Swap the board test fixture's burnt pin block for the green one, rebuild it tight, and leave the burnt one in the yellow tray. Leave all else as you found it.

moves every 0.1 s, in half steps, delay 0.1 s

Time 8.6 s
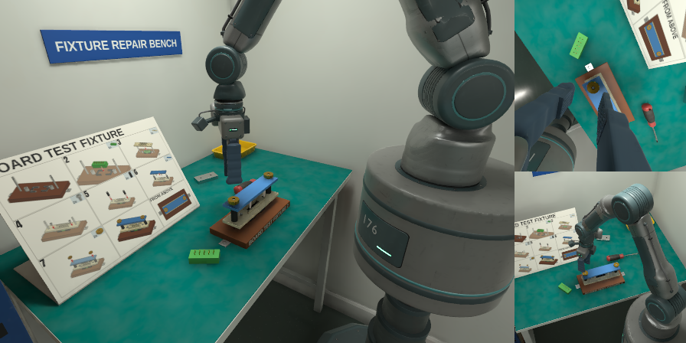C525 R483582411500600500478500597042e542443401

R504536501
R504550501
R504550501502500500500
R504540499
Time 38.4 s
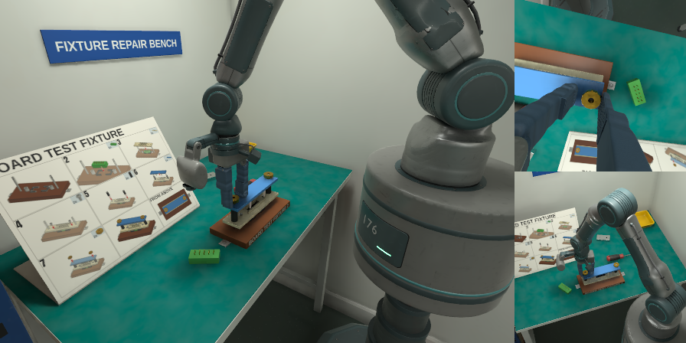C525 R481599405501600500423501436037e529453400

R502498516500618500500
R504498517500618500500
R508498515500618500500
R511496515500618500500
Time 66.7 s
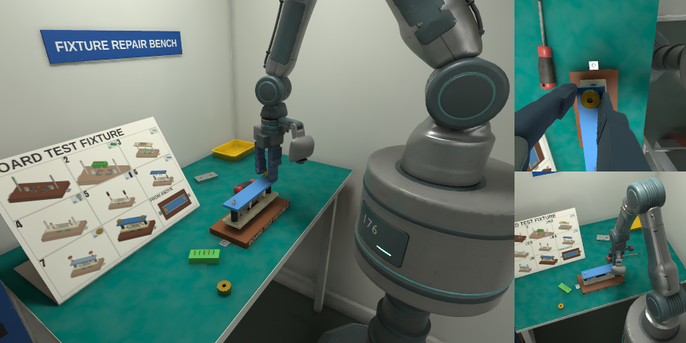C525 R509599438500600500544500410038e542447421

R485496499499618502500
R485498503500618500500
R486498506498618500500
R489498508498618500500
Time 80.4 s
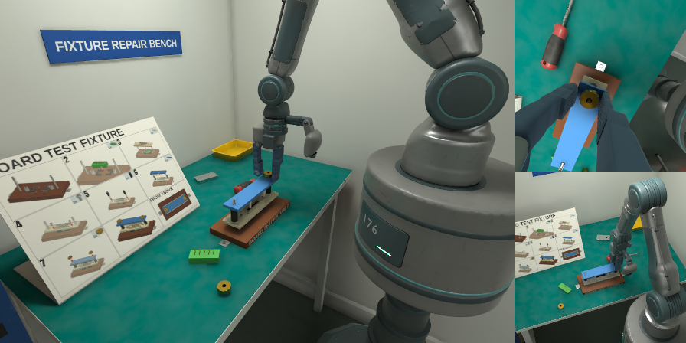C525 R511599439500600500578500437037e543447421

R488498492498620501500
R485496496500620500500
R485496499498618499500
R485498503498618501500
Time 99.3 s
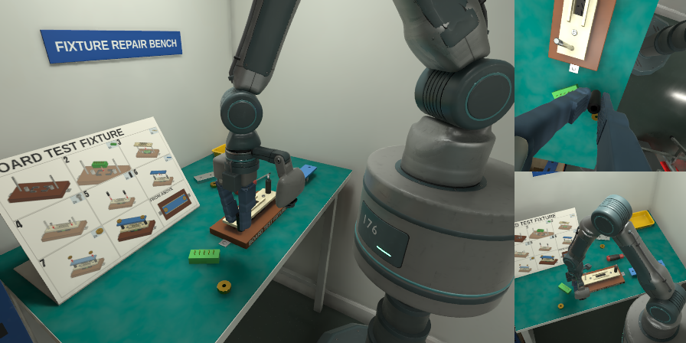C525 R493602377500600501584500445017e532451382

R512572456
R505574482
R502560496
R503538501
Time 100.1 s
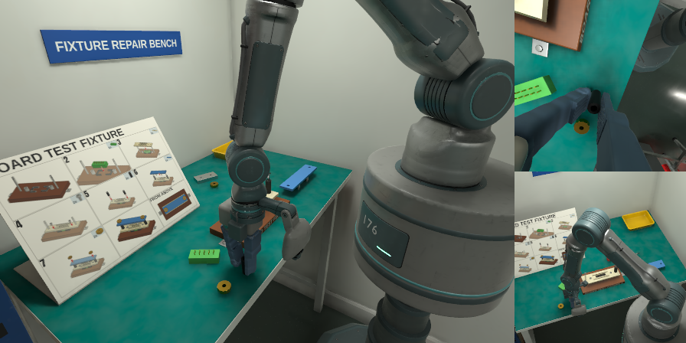C525 R494620371500600500584500445017e520464376

hold
hold
hold
hold
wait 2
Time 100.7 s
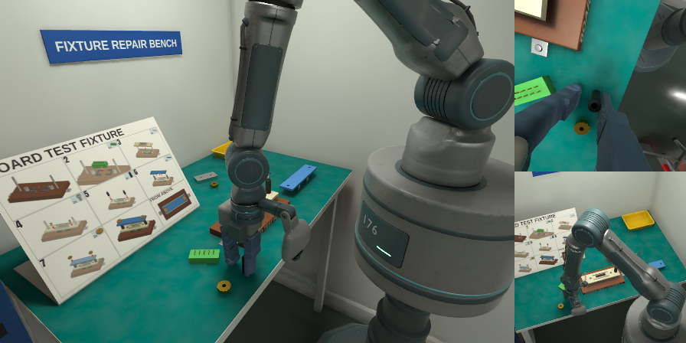C525 R494620371500600500584500445032e520464376

hold
R501498502
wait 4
R503488498
R506476498
R506454498
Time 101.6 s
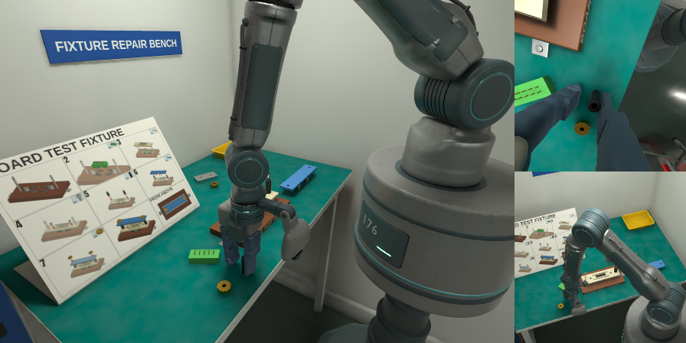C525 R494619371500600500584500445032e521463376

R507440503
R515432519
R527436540500500500503
R543450568
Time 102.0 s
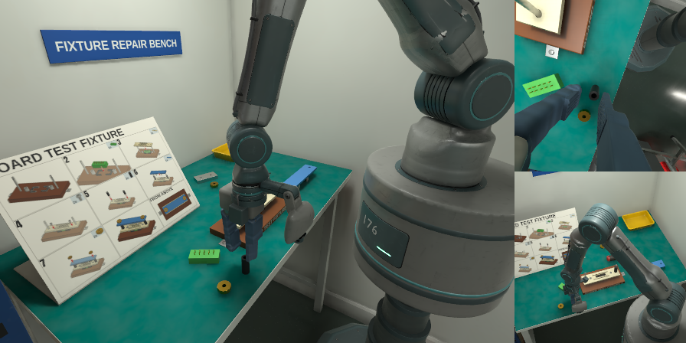C525 R496607373500600500584500445032e531452380

R554464589
R560470602
R557470607
R547468610
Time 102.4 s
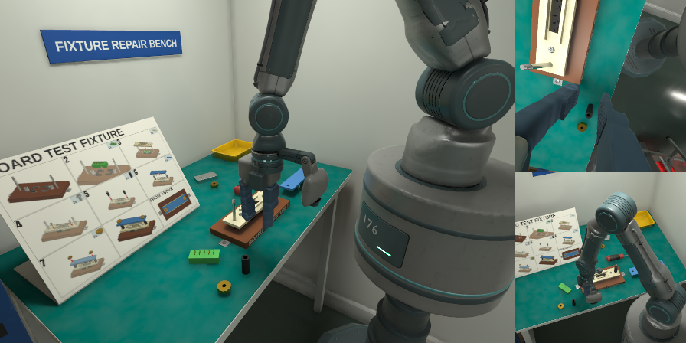C525 R507600392500600499584500445035e539444394

R536468615
R519470619
R508470620504500499500
R496472620
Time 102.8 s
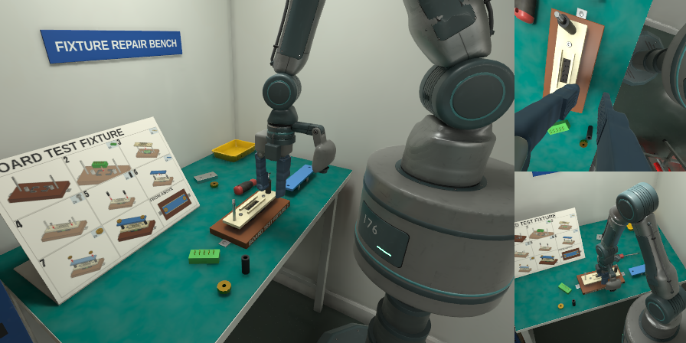C525 R513593415500600498584499445035e548440408

R491478616
R492506599
R495536575
R496558541
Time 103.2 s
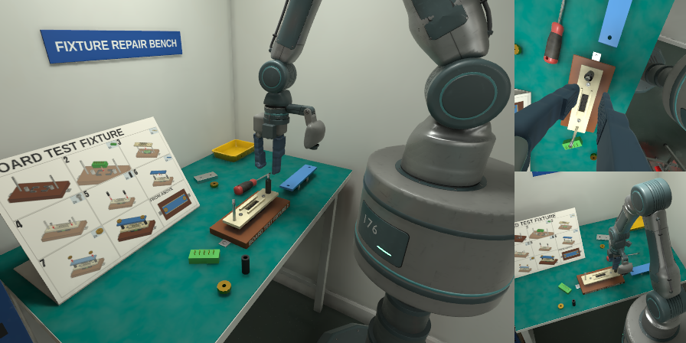C525 R511592437500600499584500445035e547444420

R500564514
R500560500
R500548500
R498530501
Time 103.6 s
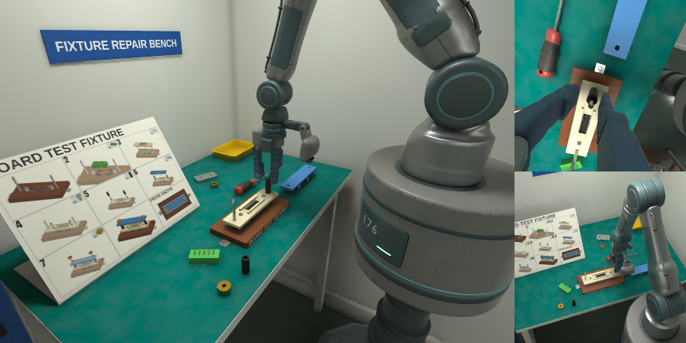C525 R511605441500600500584500445035e538452425

R498516504500500500479
R498506501
hold
hold
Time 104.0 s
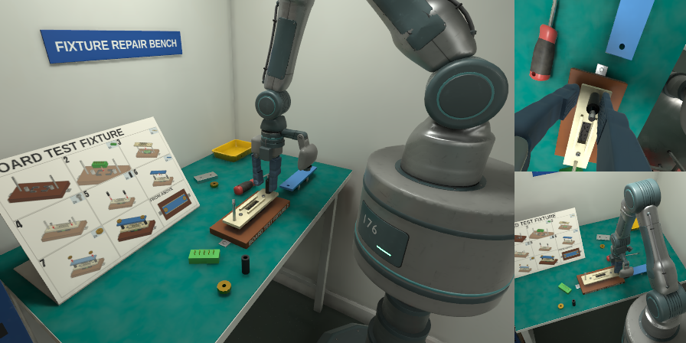C525 R510609441500600500584499445029e537454426

hold
hold
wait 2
R503474498
R503448498
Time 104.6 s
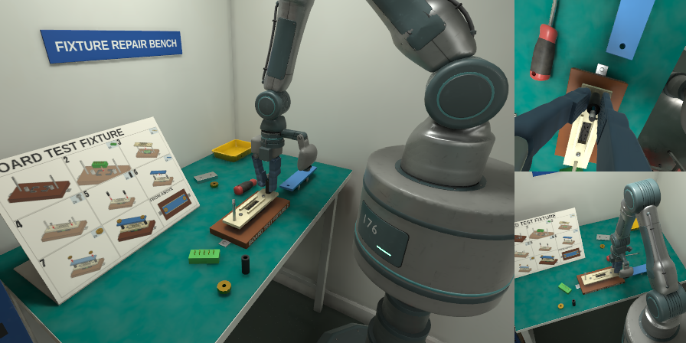C525 R510609441500600500584499445017e538453426

R503428498
R502424499
R488426501500506500500
R471440503500514500500
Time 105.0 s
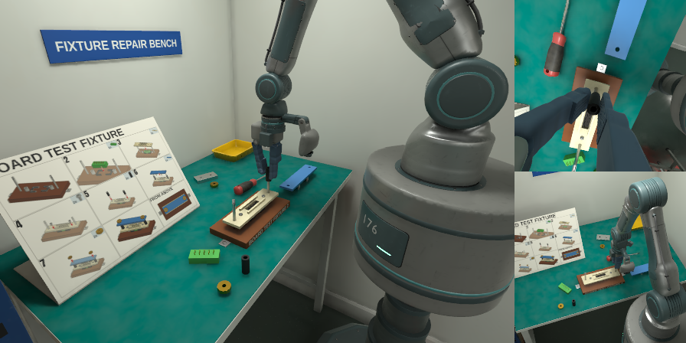C525 R510594441500600500583500445017e548444420

R437476507500528500500
R408512510500542500500
R388536515498552501500
R383540515500556503500
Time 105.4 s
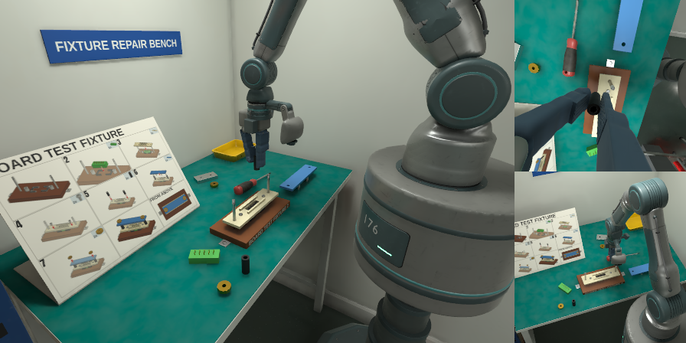C525 R495592443501600500568499427017e539449420

R382540514500558503500
R386542513501556503500
R401550512501546503500
R423558508500536504500
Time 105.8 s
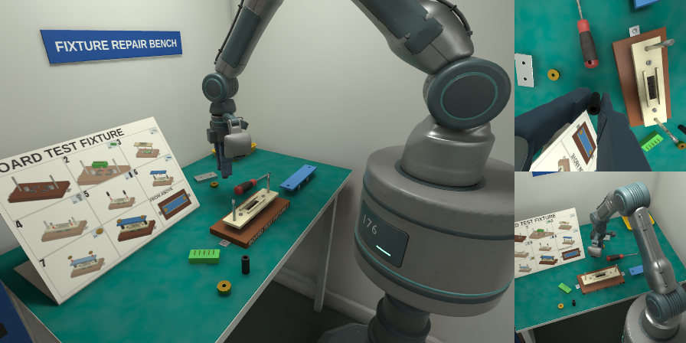C525 R471601447502600500534499406017e524465423

R457568503501522504500
R483570502
R498556502
R502536500
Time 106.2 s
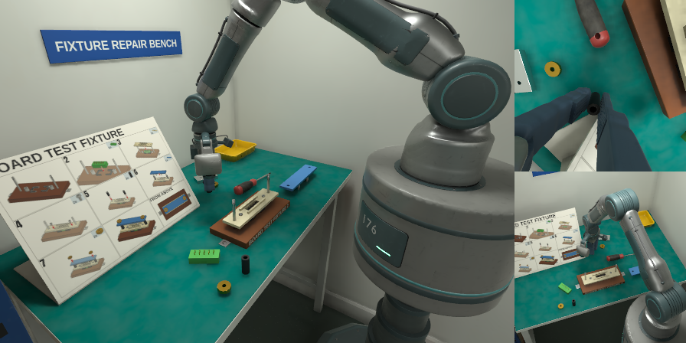C525 R462615447501600500521500402017e517477425

R502522498
R502516498500502500515
hold
R502500500
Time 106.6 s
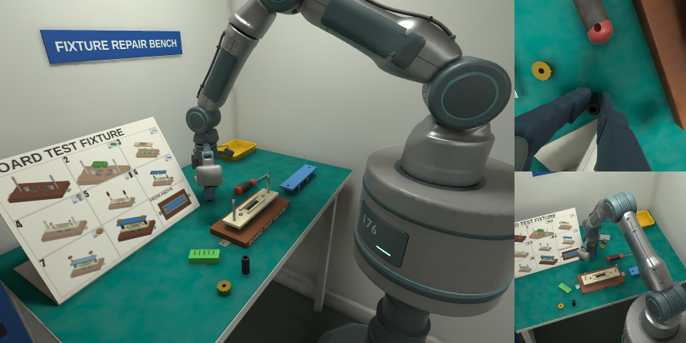C525 R462620447500600500520500402020e515479426

hold
hold
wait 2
R503486496
R503472495
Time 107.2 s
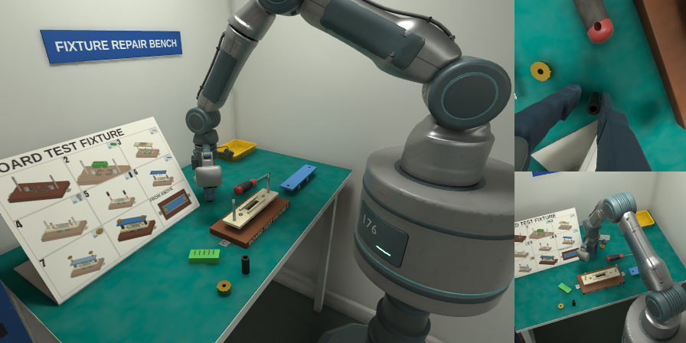C525 R462620448500600500520500402032e515479426

R503450495
R504434499500504502500
R507432504500516500500
R513442507500528500500
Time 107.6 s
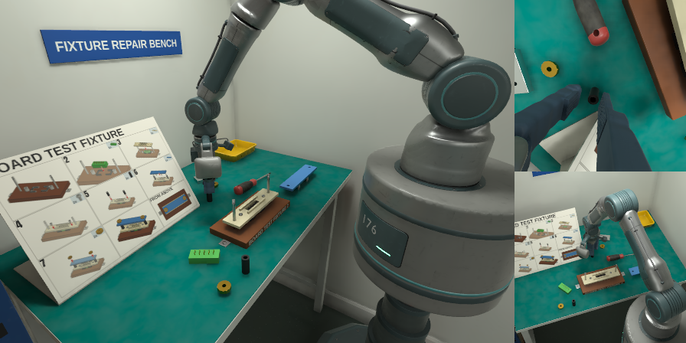C525 R463610447500600500518500402032e520471424

R515454510500538500500
R519462514500548500510
R522462518500562498500
R528458522498578498500
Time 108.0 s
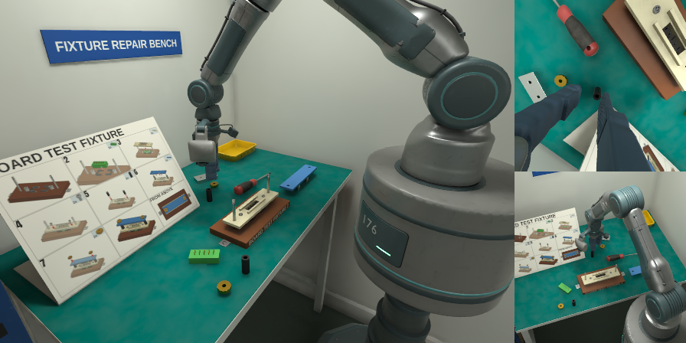C525 R465601450500600500487500401037e525465424

R531454524498590500500
R535452526500594500500
R534450527500596500500
R536450527500596500500
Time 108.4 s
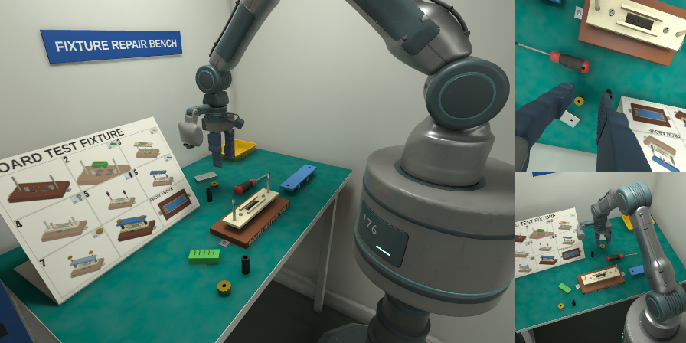C525 R472592455500600500430500429042e532458426

R535450527500598500500
R535450527498598499500
R535452527498596499500
R534452528500594498500
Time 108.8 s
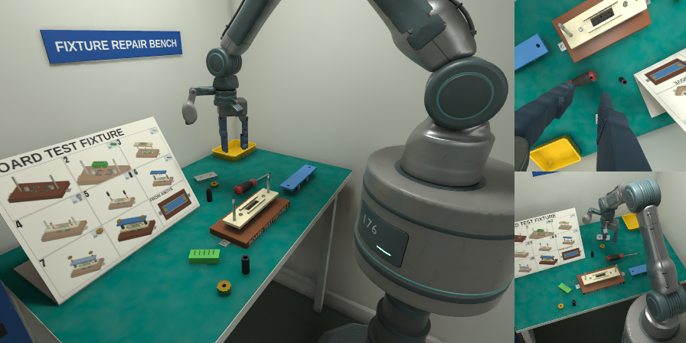C525 R478582461500600499400500492042e540451427

R530454524500588498500
R528460521500578500500
R522470515500558500500
R516480510500538500500
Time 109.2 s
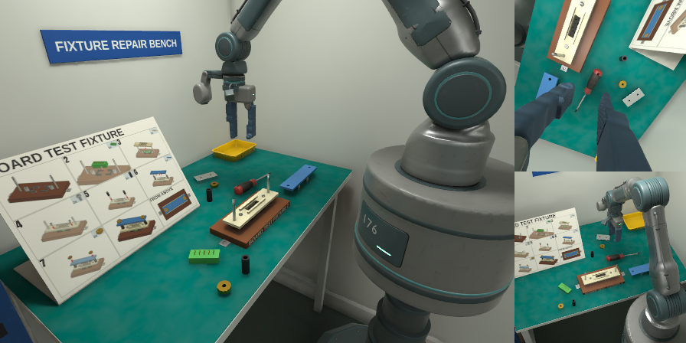C525 R484574466499600500413500550042e546447426

R508488505502518499500
R503494500502506499500
hold
hold
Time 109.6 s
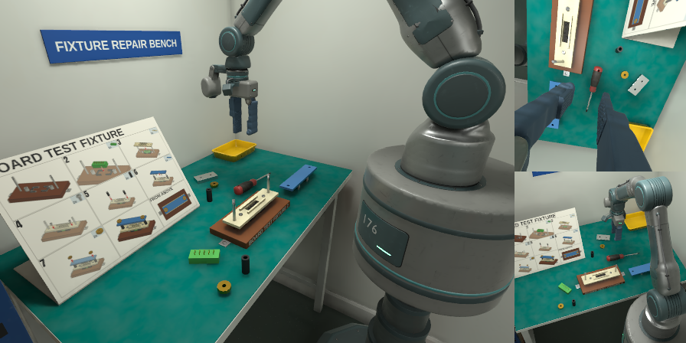C525 R485572467500600500420500561042e546447426

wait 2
R504498499
hold
R503496498
R503496498
hold
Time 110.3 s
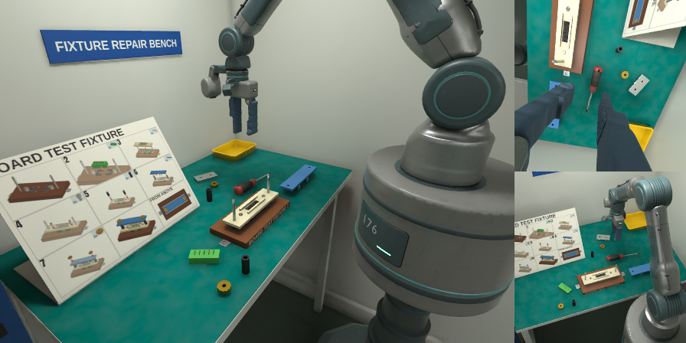C525 R485572467500600500420500560042e547447426

hold
hold
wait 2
R502514499
R502534499
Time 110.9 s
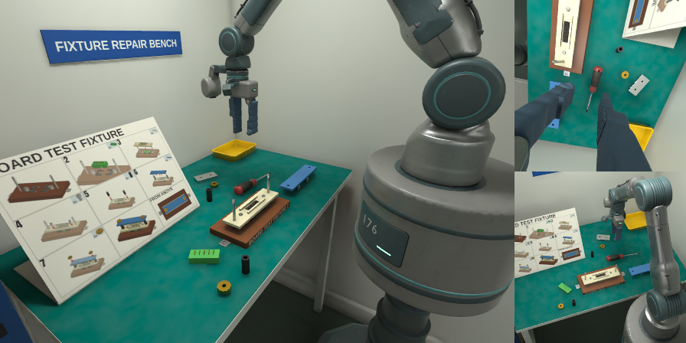C525 R486573467500600500420500560042e546447427

R501556502
R501566502
R501568502
R503564500
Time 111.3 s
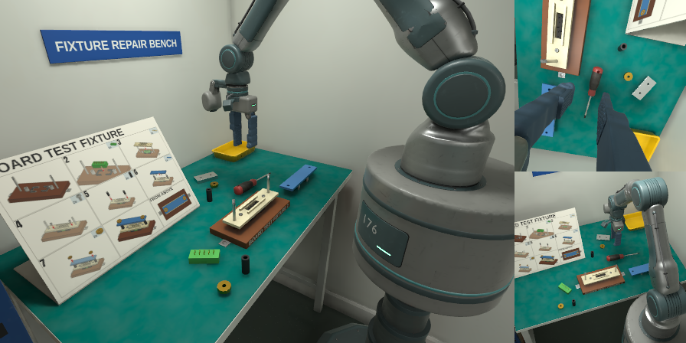C525 R485586468500600500420500560042e540453431

R503550500
R503534500
R502514499
hold
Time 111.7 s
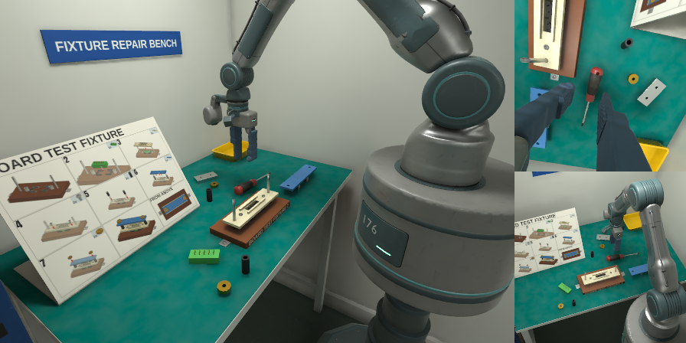C525 R485595468500600500420500560042e537458433

hold
hold
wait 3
R503518500
R500542500
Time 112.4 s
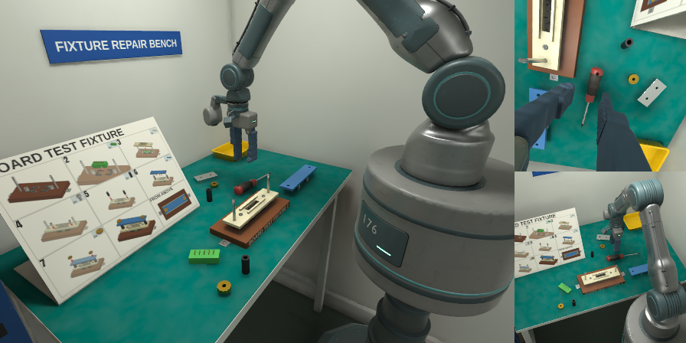C525 R485596468500600500420500560042e536458434

R500568500
R498580501
R502578499
R502566499
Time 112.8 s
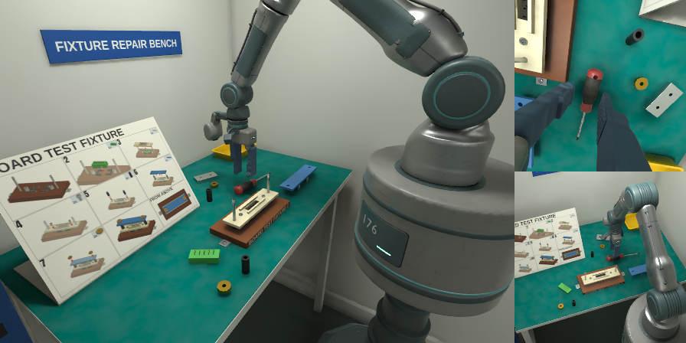C525 R485612468500600500420501560042e529469438

R503550498
R503540498
R505526496
R506514495
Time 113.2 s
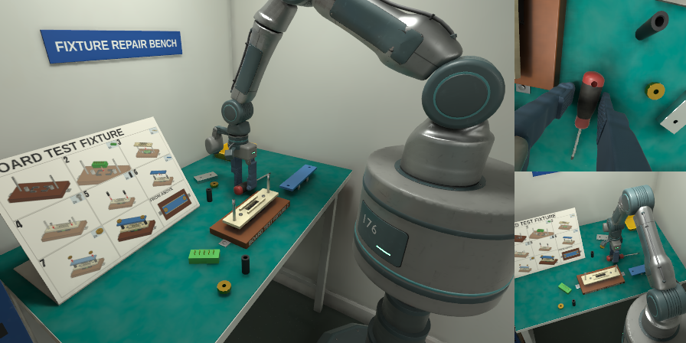C525 R485621468500600500420500560042e526475440

R508504497
hold
hold
R502496499500502500487
hold
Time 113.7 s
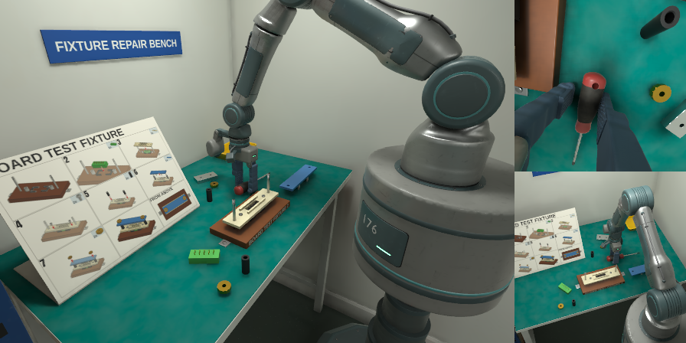C525 R485622468500600500420500560042e526475441

hold
hold
hold
hold
R502476499
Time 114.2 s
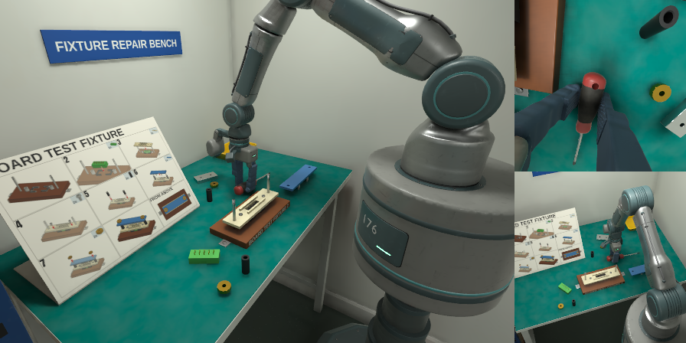C525 R485622468500600500421500561033e526475440

R502454499498500501500
R499432493494500505500
R498424484489500509500
R491430472479500516500
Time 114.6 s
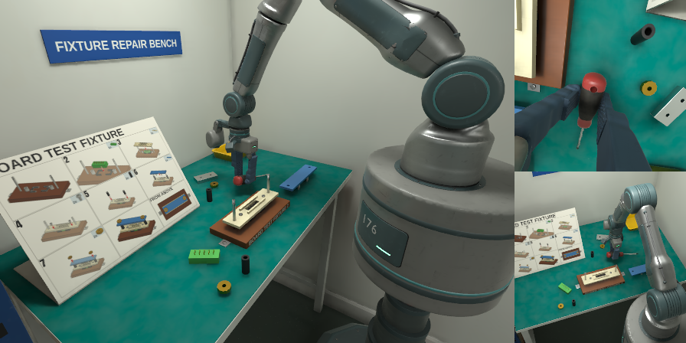C525 R485610466497600496421500561032e531467438

R484442459467500523500
R475446446455500533500
R468442433446500542500
R464432424438502551500
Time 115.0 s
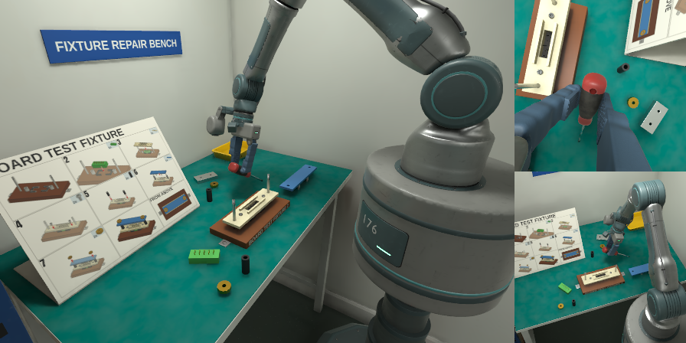C525 R480599455476592468421500561032e538462441

R462424418431502554500
R464426424432502553500
R468432434440502547500
R476452447452502539500
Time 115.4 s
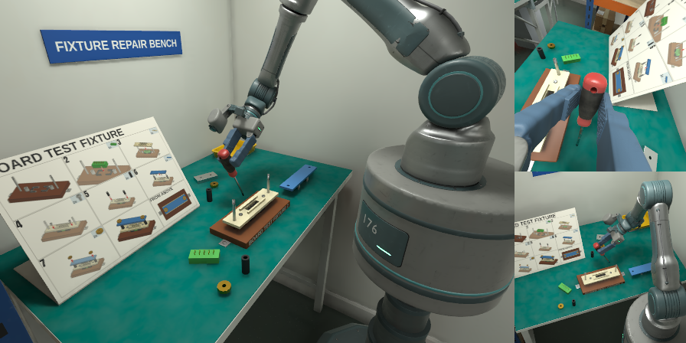C525 R472584440449556435422500562031e540466448

R483472460463500530500
R493500475477500519500
R498518488489500509500
R502518496
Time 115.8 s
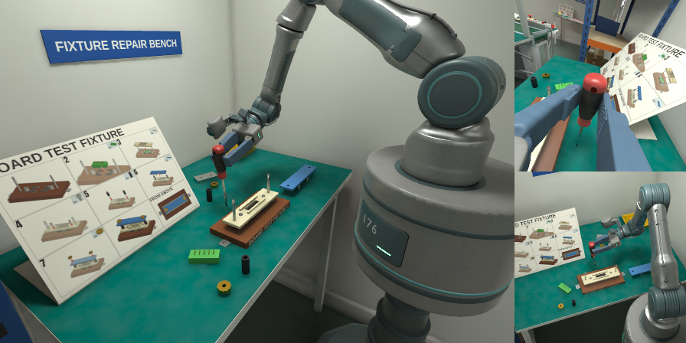C525 R469583434442536427422500562031e536474453

hold
R504502499
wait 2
R503506498
R503510497
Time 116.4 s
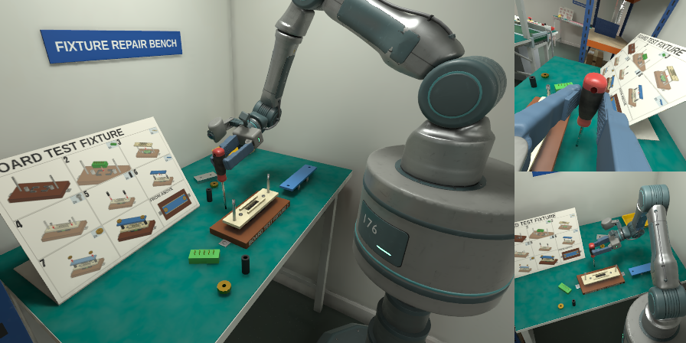C525 R469584435441535427422500562031e536475453

R502498499500500500500
R503496497
R503496497
hold
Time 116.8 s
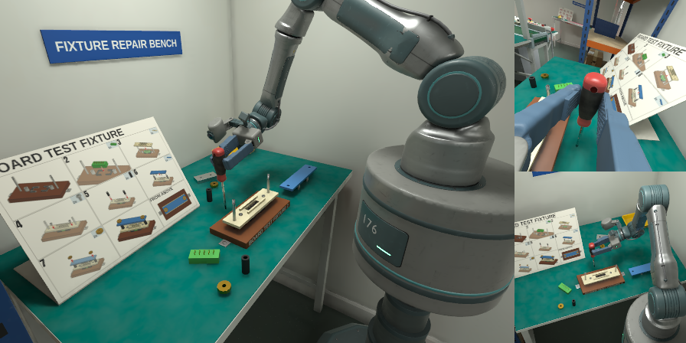C525 R469584435441535427422500563031e536475453

hold
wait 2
R503502497502500499500
R503504497
R503506497
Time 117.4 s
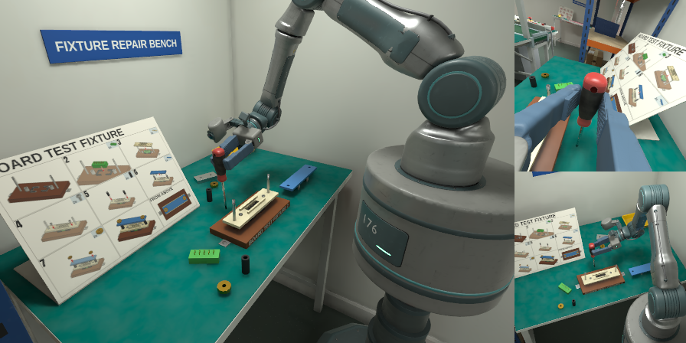C525 R469584434442536427422500562031e536475453

R506506501502500499500
R517502515508500494500
R529502530517500486500
R536502538523500481500
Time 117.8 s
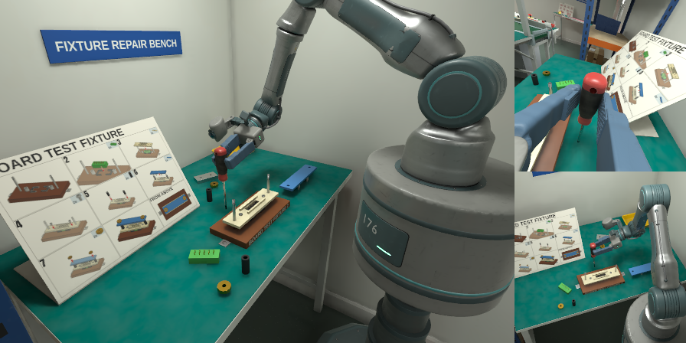C525 R472584438443542429422500562032e538472453

R534504536527500479500
R527504527528500477500
R518504516530500476500
R512506508530500476500
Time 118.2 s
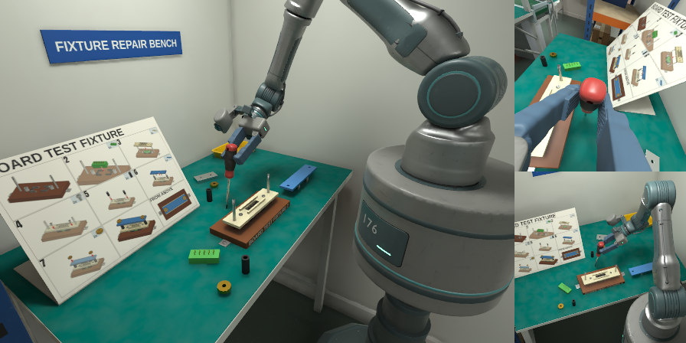C525 R477585444451563439422500563032e543463448

R509506505528500477500
R507506502528500477500
R504506499530500476500
R503506497530500476500
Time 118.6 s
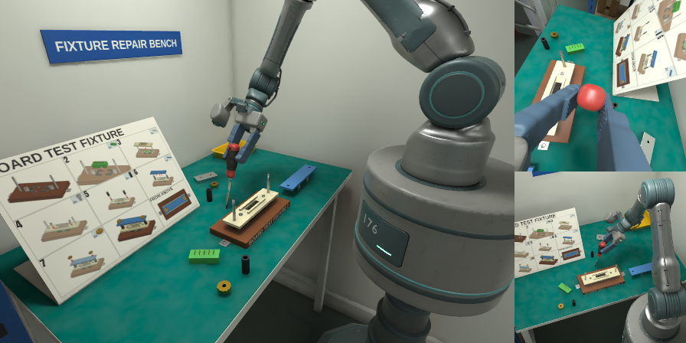C525 R478586445462580454422500563032e543456439

R503506497528500477500
R504506499528500477500
R504506499530500476500
R503506497530500476500
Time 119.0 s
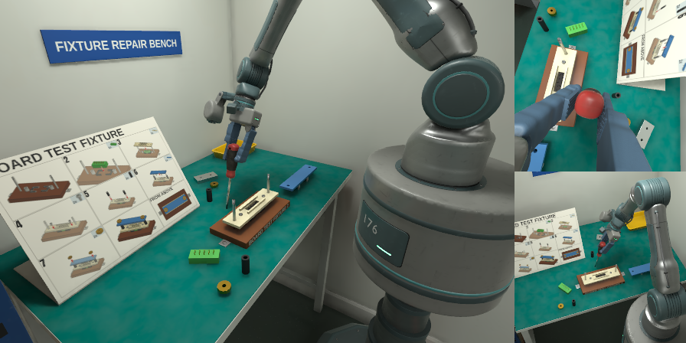C525 R478587446476593471422500563031e542452431

R503506497530500476500
R504506499530500476500
R506506498528500477500
R506504498526500479500
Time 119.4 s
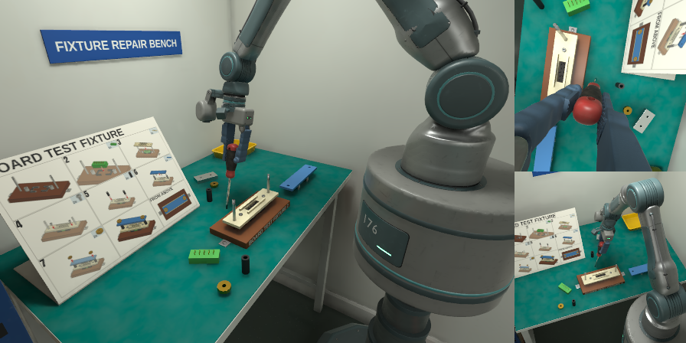C525 R478587446492599490422500563032e539451423

R506504498522500482500
R504504499514500489500
hold
hold
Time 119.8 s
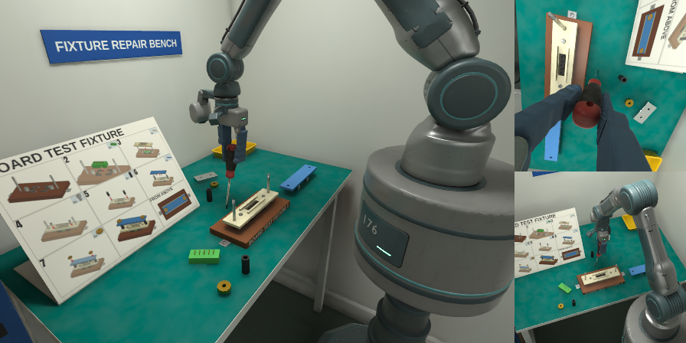C525 R478587446500600500422500563031e537451420

hold
R505504496502500499490
R505504496502500499490
R505504496502500499490
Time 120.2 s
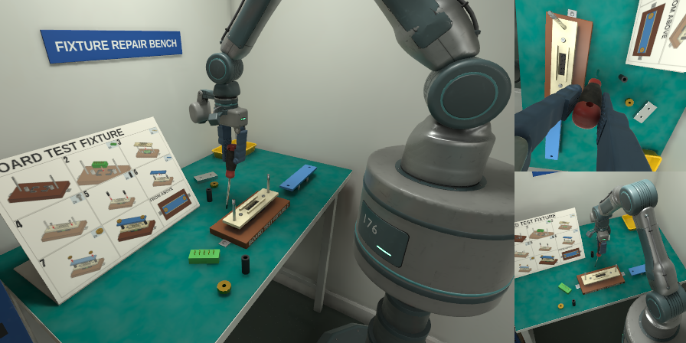C525 R479587446500600501422499562031e537451419

hold
hold
R504506499499500498500
hold
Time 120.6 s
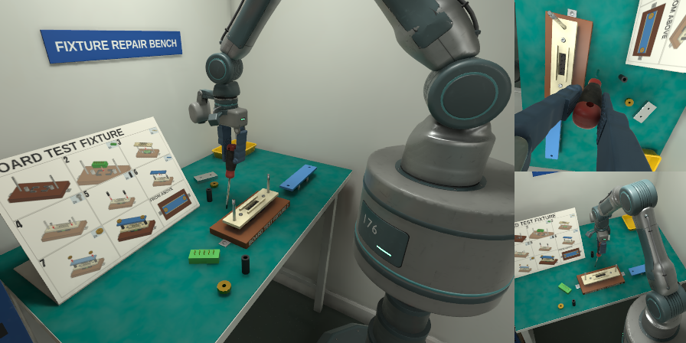C525 R478587446500600501422500562031e536451420

hold
hold
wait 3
R502498499500500500500
hold
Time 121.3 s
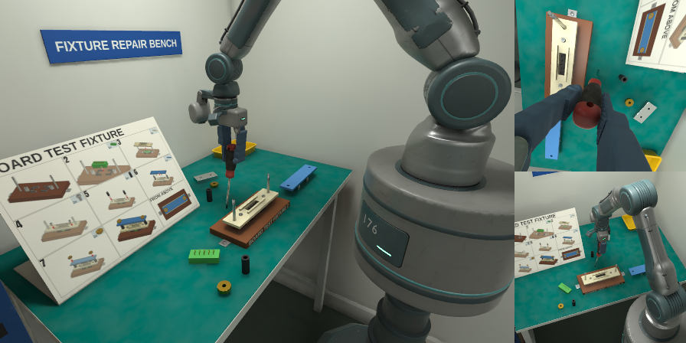C525 R478587446500600500422500562031e536451420

hold
hold
R503496497
hold
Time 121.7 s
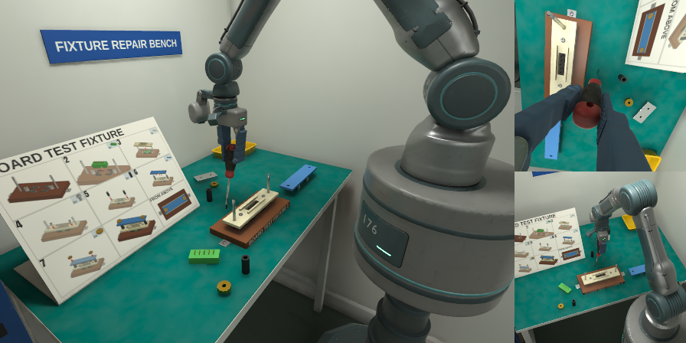C525 R478587446500600501422500562031e536451420

hold
hold
R503496500
R503496500500500500508
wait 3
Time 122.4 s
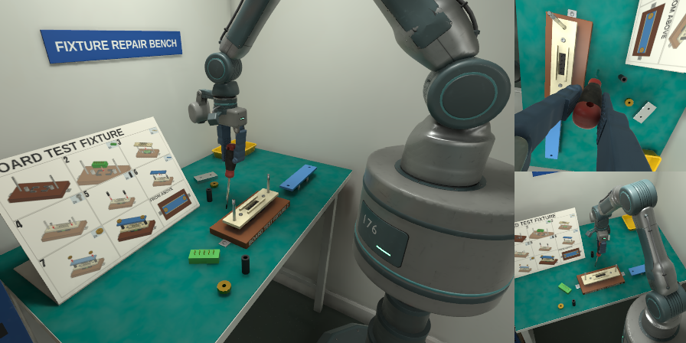C525 R478587446500600500422500562031e536451420

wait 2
R499498496
R495500491
R493502485
R491504482
